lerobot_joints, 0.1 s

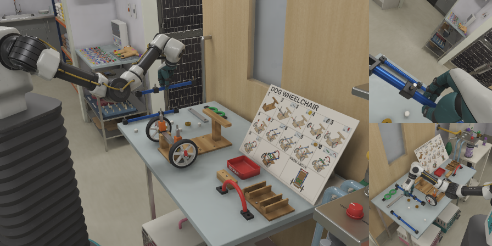R joints 48 21 74 51 -103 -53, 582 -299 202, 0 0 -100, 50 87 0, 11, tips 15 34 124, 24 59 125, 6 60 125, -10 42 56, -22 42 51. Torso joints 436. Base. Camera -646 -1269 734, 74 53 -42, 56 -83 -5
{"j1.pos": 47.7, "j2.pos": 21.1, "j3.pos": 73.7, "j4.pos": 51.3, "j5.pos": -102.7, "j6.pos": -53.1, "grip.pos": 11, "thumb_x.pos": 15.1, "thumb_y.pos": 33.6, "thumb_z.pos": 124.0, "index_x.pos": 23.6, "index_y.pos": 59.3, "index_z.pos": 125.4, "middle_x.pos": 6.0, "middle_y.pos": 59.5, "middle_z.pos": 125.2, "ring_x.pos": -10.4, "ring_y.pos": 42.2, "ring_z.pos": 56.1, "little_x.pos": -21.8, "little_y.pos": 41.8, "little_z.pos": 51.4, "t1.pos": 435.8, "forward.pos": 0.0, "left.pos": 0.0, "turn_left.pos": 0.0}

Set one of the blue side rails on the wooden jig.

{"j1.pos": 47.8, "j2.pos": 27.9, "j3.pos": 73.6, "j4.pos": 57.7, "j5.pos": -104.5, "j6.pos": -54.2, "grip.pos": 0, "thumb_x.pos": 17.1, "thumb_y.pos": 49.8, "thumb_z.pos": 118.2, "index_x.pos": 22.7, "index_y.pos": 50.6, "index_z.pos": 122.4, "middle_x.pos": 5.6, "middle_y.pos": 50.8, "middle_z.pos": 121.4, "ring_x.pos": -10.6, "ring_y.pos": 42.4, "ring_z.pos": 55.7, "little_x.pos": -21.1, "little_y.pos": 41.0, "little_z.pos": 52.1, "t1.pos": 435.8, "forward.pos": 0.1, "left.pos": -0.2, "turn_left.pos": 0.0}
